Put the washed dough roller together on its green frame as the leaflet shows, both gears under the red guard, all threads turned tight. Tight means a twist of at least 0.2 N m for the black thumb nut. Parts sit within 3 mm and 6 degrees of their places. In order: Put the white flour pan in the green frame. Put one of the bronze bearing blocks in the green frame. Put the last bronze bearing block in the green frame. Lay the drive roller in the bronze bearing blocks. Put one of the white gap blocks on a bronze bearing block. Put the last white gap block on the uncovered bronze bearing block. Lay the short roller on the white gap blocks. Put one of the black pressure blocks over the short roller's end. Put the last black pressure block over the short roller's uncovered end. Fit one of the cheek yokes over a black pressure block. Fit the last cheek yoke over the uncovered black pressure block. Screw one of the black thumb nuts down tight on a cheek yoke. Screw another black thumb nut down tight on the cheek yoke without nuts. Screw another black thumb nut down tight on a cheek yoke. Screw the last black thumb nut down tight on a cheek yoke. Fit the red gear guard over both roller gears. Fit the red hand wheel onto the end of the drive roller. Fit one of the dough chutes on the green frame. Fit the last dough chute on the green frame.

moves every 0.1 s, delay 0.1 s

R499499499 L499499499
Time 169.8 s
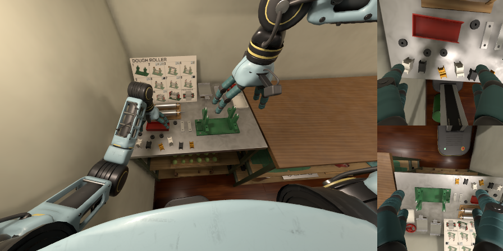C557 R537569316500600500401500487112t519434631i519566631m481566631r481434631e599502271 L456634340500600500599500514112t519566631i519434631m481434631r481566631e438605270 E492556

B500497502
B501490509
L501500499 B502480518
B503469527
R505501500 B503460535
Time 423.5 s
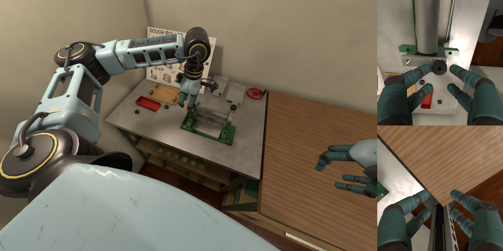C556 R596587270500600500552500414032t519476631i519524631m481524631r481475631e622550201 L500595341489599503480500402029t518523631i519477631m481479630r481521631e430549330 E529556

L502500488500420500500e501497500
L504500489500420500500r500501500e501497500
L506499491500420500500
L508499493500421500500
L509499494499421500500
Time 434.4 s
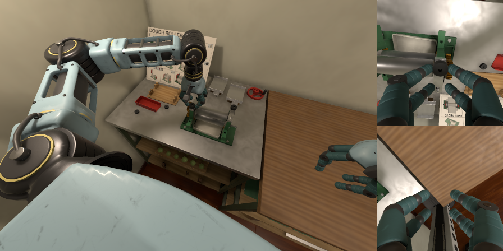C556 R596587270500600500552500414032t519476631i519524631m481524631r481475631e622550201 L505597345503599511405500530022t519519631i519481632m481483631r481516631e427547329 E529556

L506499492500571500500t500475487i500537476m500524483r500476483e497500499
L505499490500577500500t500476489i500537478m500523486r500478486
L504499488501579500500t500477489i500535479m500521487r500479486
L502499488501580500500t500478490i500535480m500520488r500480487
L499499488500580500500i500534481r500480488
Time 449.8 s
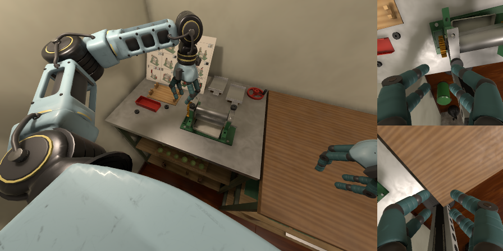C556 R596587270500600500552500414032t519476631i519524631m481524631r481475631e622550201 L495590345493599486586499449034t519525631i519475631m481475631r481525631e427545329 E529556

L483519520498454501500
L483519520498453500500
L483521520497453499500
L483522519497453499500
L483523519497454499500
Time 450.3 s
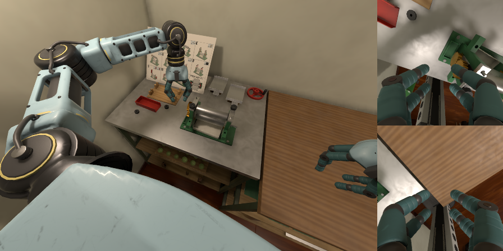C556 R596587270500600500552500414032t519476631i519524631m481524631r481475631e622550201 L489597353503598480599499511034t519525631i519475631m481475631r481525631e421549326 E529556

L483522519497454499500
L483523519498454499500
L483523519498453498500
L483523519498453498500
L483523519499453497500
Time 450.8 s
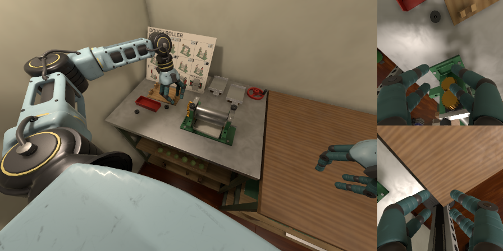C556 R596587270500600500552500414032t519476631i519524631m481524631r481475631e623550201 L483607361517597482573500568034t519525631i519475631m481475631r481525631e414552322 E529556

L483523519499453497500
L483523518500453497500
L483522518500454497500
L484522517500454497500
L485521516500457497500
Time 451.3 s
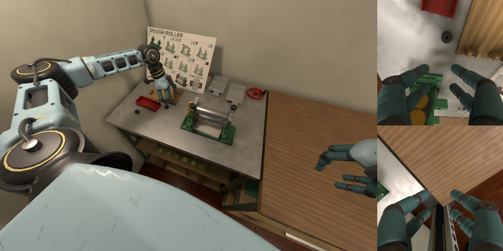C556 R596587270500600500552500414032t519476631i519524631m481524631r481475631e623550201 L477616369528596496517500599034t519525631i519475631m481475631r481525631e408554318 E529556

L487518515500462497500
L490514512500470497500
L493510508501478498500
L496506504501486499500
hold
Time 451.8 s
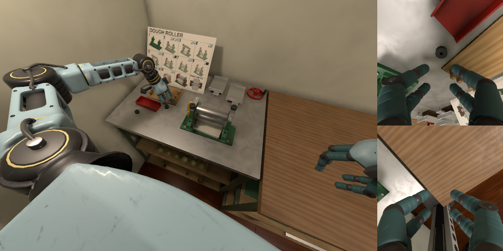C556 R596587270500600500552500414032t519476631i519524631m481524631r481475631e623550201 L472623376530595510468501595034t519525631i519475631m481475631r481525631e405556315 E529556

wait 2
L499499499500500500500
hold
L500501499
L500507499
L501514499
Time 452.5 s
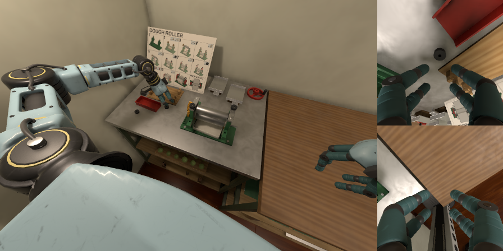C556 R596587270500600500552500414032t519476631i519524631m481524631r481475631e623550201 L472624376530595512462500592034t519525631i519475631m481475631r481525631e404556315 E529556

L500520499e505503504
L500523498e505503504
L500522498e504502503
L500518498
L500511499
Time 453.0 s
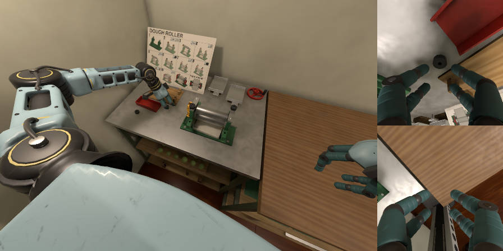C556 R596587270500600500552500414032t519476631i519524631m481524631r481475631e623550201 L472632376530595512462500593034t519525631i519475631m481475631r481525631e405557316 E529556

L500506499
hold
hold
hold
hold
hold
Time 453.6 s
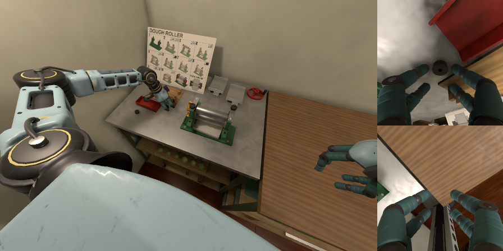C556 R596587270500600500552500414032t519476631i519524631m481524631r481475631e623550201 L472635376530595512462500593034t519525631i519475631m481475631r481525631e406558316 E529556

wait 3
Lt500494500i500505500m500506500r500495500
hold
Lt500494500i500505500m500506500
Lt500495500i500505500m500506500r500495500
Li500505500r500496500
Lt500494498i500508498m500508497r500493498
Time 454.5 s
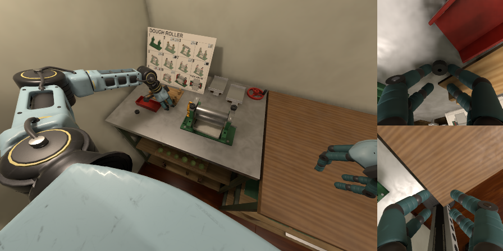C556 R596587270500600500552500414032t519476631i519524631m481524631r481475631e623550201 L472635376530595512462500593023t519519632i519480631m481481631r481520631e406558316 E529556

Lt500489496i500516494m500515494r500486495
Lt500486494i500520492m500517492r500483493
Lt500489495i500518492m500511495r500489495
Lt500490497i500515495m500503499r500497499
Lt500495499i500509497m500497502r500503502
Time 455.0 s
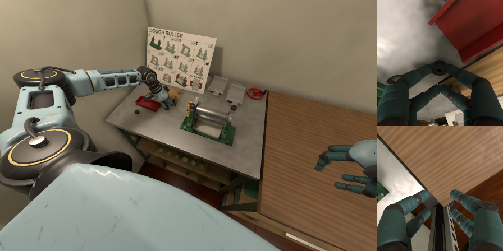C556 R596587270500600500552500414032t519476631i519524631m481524631r481475631e623550201 L472635376530595512462500593019t519516630i519481631m481495627r481507627e406558316 E529556

Lt500496499i500508498m500495502r500505502
Lm500496502
Li500507498m500496501r500504501
Lt500496499i500507498
L501493499m500498501
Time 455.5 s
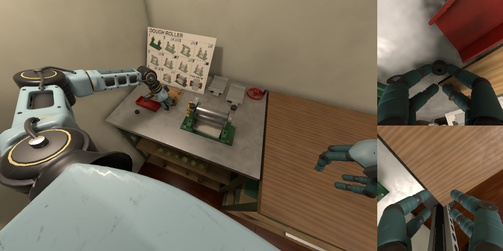C556 R596587270500600500552500414032t519476631i519524631m481524631r481475631e623550201 L472635376530595512462500593020t519517631i519481631m481490629r481511629e406558316 E529556

L501481499t500495499i500508498m500500501
L507468496500496500500m500501500r500499500
L516458491500489500500
L528451485500481500500i500509497
L539445480500474500500
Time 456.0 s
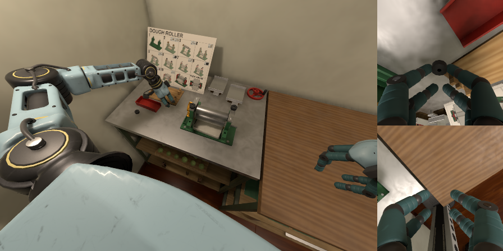C556 R596587270500600500552500414032t519476631i519524631m481524631r481475631e623550201 L474627375530595513458500591020t519517631i519480631m481489629r481512629e405556315 E529556

L547440476500469500500
L551437475500467500500i500508497r500501500
Re501500501 L553438474500465500500e533484524
L555442473500463500500i500507498m500499500
L553451473500464500500
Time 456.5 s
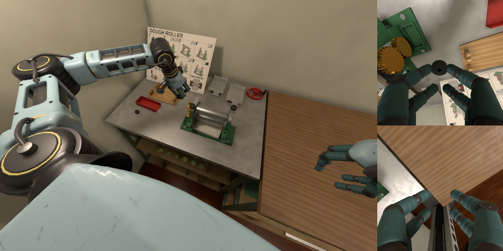C556 R596587270500600500552500414032t519476631i519524631m481524631r481475631e623551201 L493602366520595525423500564020t519517631i519481631m481490629r481512629e410552320 E529556

L549463475500466499500i500508498m500500501
L539478479500473499500i500509497m500501500r500498500
L527494485500481499500t500494498i500510497m500502499
L515503491t500495498i500509497m500501499r500499500
L506505496500495500500i500508498r500501500
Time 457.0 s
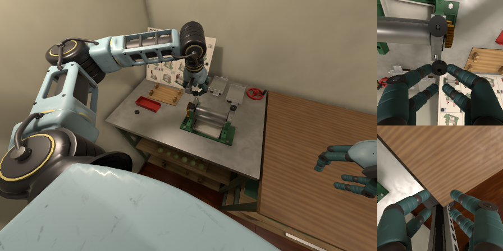C556 R596587270500600500552500414032t519476631i519524631m481524631r481475631e622551201 L509592358510595531404500529020t519517631i519481631m481490629r481511629e427547329 E529556

Lt500496499i500507498m500498501
hold
hold
hold
L499500499
L499502500
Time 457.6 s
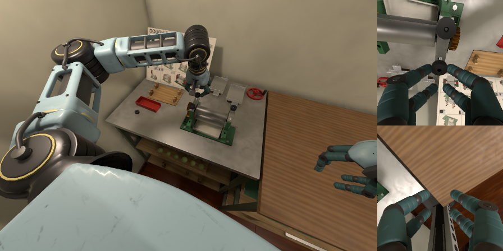C556 R596587270500600500552500414032t519476631i519524631m481524631r481475631e622551201 L510593358509595531404500527020t519517631i519480631m481489630r481512629e430547330 E529556

L498503500
L498504500
L499505499
L499505499
L499506499
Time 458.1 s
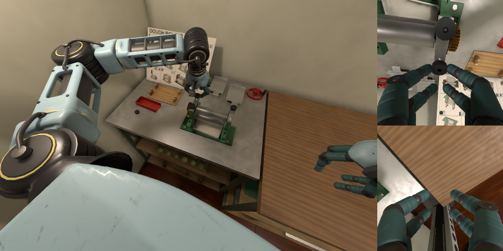C556 R596587270500600500552500414032t519476631i519524631m481524631r481475631e622551201 L510594358509595531404500527020t519517631i519480631m481489630r481512629e430548330 E529556

L499506499
L500505499
L500504499
hold
L500499499
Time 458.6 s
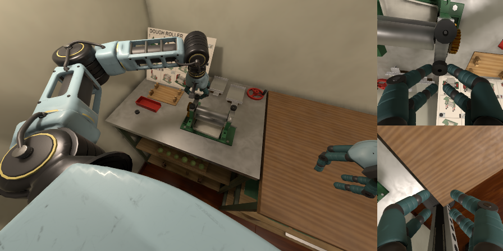C556 R596587270500600500552500414032t519476631i519524631m481524631r481475631e623551201 L510596358509595531404500527020t519517632i519481631m481489630r481512629e430549330 E529556

L500499500
hold
hold
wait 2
L501500499500506499500
L502500499500513499500t499492498i500511497m500504498r500496499
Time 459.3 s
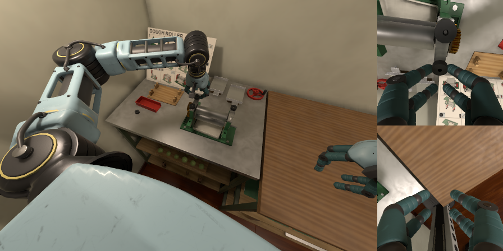C556 R596587270500600500552500414032t519476631i519524631m481524631r481475631e623551201 L510596358509595531404500527020t519517632i519481631m481489630r481512629e430549330 E529556

L503500499500524499500t499490496i500515495m500508496r500493497
L504500498500535500500r500493497
L505500497500551500500i500513496m500504499r500496499
L505500495500565500500t500491497i500512496m500501500r500499500
L505500494500574499500t500489497i500515495m500503499r500497499
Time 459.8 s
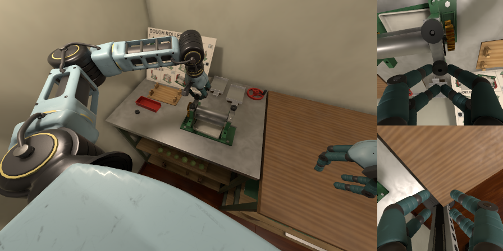C556 R596587270500600500552500414032t519476631i519524631m481524631r481475631e623551201 L512596357519595526419500558019t518517631i519482631m481494627r481508627e427550329 E529556

L504500493501578499500i500515494m500504498r500496498
L503500492501579498500t500490497i500515495m500503499r500497499e504503502
L501500491500580498500t500491497i500513495m500501499r500499499
L499500491500581499500t500493498i500512496m500499500r500501500
L498500491500581499500t500494498i500510497m500498501r500502501
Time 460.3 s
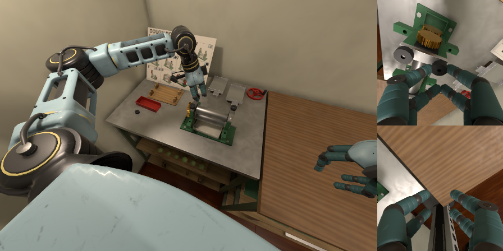C556 R596587271500600500552500414032t519476631i519524631m481524631r481475631e623551201 L513596354532595496509501600019t519516631i519481631m481494627r481508628e425551328 E529556

L496500492500581499500t500495499i500510497m500498501r500502501
L494500493500581499500m500498501
L493500494500581500500t500496499
L492500496500581500500t500497499i500510497m500498501r500502501
Re501500501 L491500498500581500500t500498499i500508498m500497501r500503501e536487505
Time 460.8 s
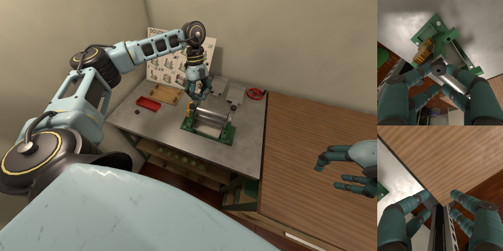C556 R596587270500600500552500414032t519476631i519524631m481524631r481475631e623551201 L511596351512595470593500537020t519516631i519480631m481492628r481510628e438553332 E529556

L491500500500580500500m500497501r500504501e531474502
L491500502500580500500i500507498m500497501e526467500
L492500504501580501500t500496499i500511497m500501500r500499500e521467498
L493499506501581501500t500494498i500516495m500506498r500494498e516476498
L494499507501581501500t500492497i500518493m500509496r500491496e508483498
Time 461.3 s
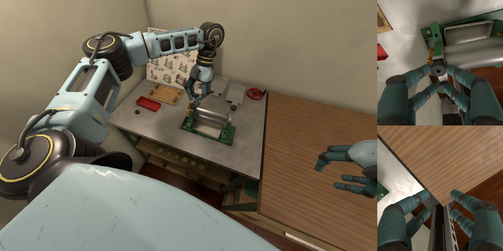C556 R596587270500600500552500414032t519476631i519524631m481524631r481475631e623551201 L507596351479595475575500434020t519516631i519479631m481489629r481513629e449544333 E529556

L496499508501581501500i500516494m500506497r500494497e499488498
L498499509501581501500t500494498i500514495m500501499r500499499
L500499508501581501500i500512496m500499501r500501501
L502499508501581501500
L504499507501581500500t500491497i500514495m500502499r500498499
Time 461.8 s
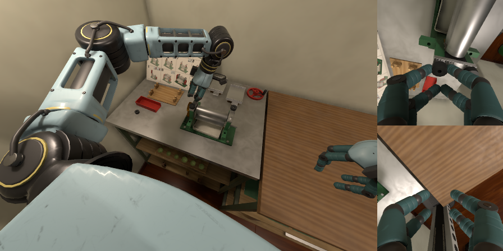C556 R596587270500600500552500414032t519476631i519524631m481524631r481475631e622551201 L506596355469595508475500403019t519517631i519481631m481494627r481508627e448539332 E529556

L505499506501578500500
L505499505501564500500t500492497i500513495m500502499r500498499
L504499503501546500500i500512496m500501500r500499500
L503499502501527500500
Lt500490497i500515495m500503499r500497499
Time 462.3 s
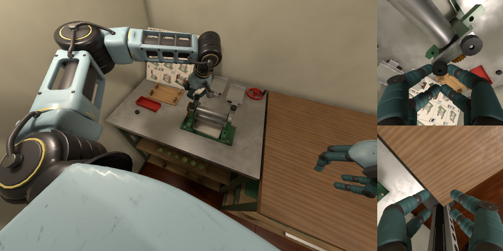C556 R596587270500600500552500414032t519476631i519524631m481524631r481475631e623551201 L508596358490595531406501465019t519517631i519482631m481494628r481508628e438539331 E529556

Lt500489497i500515494m500504498r500496498
L500499500500501500500
Lt499489497r500497499
Lt499490497i500513495m500502499r500498499
L500500500500499500500t500493498i500509497m500501500r500499500
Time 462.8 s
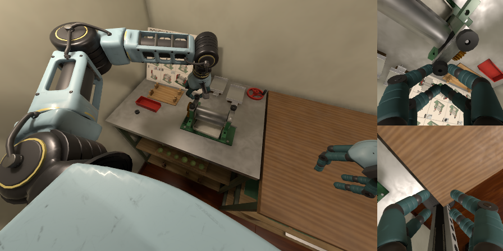C556 R596587271500600500552500414032t519476631i519524631m481524631r481475631e623551201 L508596358493594532403501477019t519517631i519483631m481494627r481507627e436539331 E529556

Lt500498499i500503499m500501500
Lt500501500i500499500m500499500r500501500
L499500500500497500500t500503500i500497500m500497500r500503500
L498499500500494500500t500504500i500495500m500495500r500505500
L498498499500487500500t500505500i500494500m500488502r500510502
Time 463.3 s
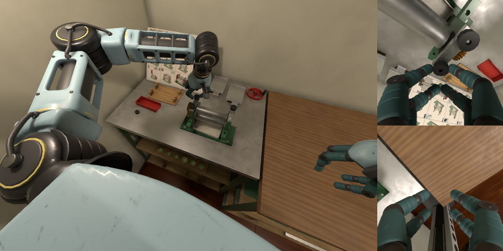C556 R596587270500600500552500414032t519476631i519524631m481524631r481475631e622551201 L508596358492595532403500476024t519520632i519481631m481492628r481509628e437539331 E529556

L498497498500478500500i500497500m500488503r500511503e512494501
L496497497500460500500t500501500m500489503
L495497495500443500500r500506502
L494498494500430500500m500496501r500504501
L495498492500424501500
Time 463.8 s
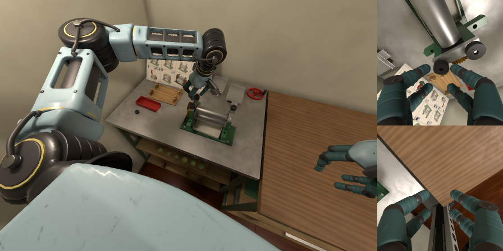C556 R596587270500600500552500414032t519476631i519524631m481524631r481475631e622551201 L507595357482595526419500442031t519524632i519477631m481480631r481520631e442538331 E529556

L496499491500422501500
L497499490501421501500m500499500e520497500
L499500490501421501500e513495499
L500499491501421501500
L503499492500421500500
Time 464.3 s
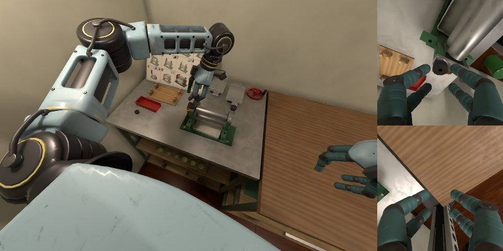C556 R596587270500600500552500414032t519476631i519524631m481524631r481475631e622551201 L506595353467595497511500401031t519524632i519477631m481477631r481523631e450538332 E529556

L504499493500421500500
L505499495500421500500
L506499496500421500500e477502499
L507499497500421500500
L507499498500421500500
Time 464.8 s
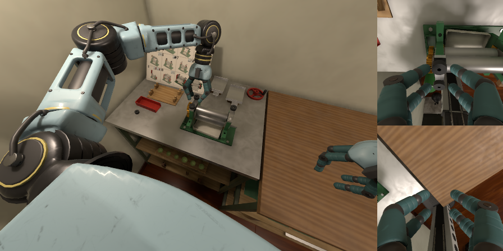C557 R596587270500600500552500414032t519476631i519524631m481524631r481475631e622551200 L508595350487595470593501463031t519524632i519477631m481477631r481523631e446540332 E529556

L507499500499421500500
L507499503499421499500
L506499505499421499500
L505499506500421499500
L503499506500421499500
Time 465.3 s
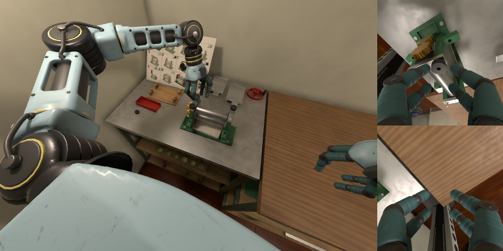C556 R596587270500600500552500414032t519476631i519524631m481524631r481475631e622551201 L512595351520595475576501565031t519524632i519477631m481477631r481523631e433539330 E529556

L502499506500421499500
L500499506499421499500
L499499507499421499500e495486495
L497500507500421499500e504484498
L496501506500421499500e514483501
